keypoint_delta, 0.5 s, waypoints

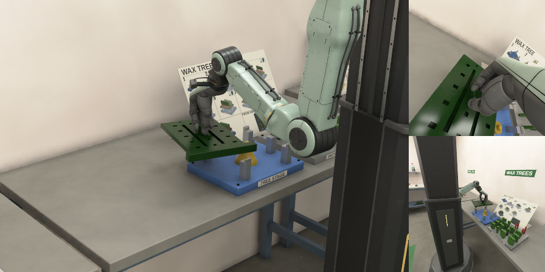R 7 720 1828, 2 100 -3, -42 4 91, 18, tips 20 36 149, 28 73 150, 4 73 150, -16 67 146. Base. Camera 863, 1 38 93, 100 -2 0

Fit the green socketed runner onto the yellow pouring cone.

R535498515484500509513499486t502527491i499485495m501492497r500500500 B500500500
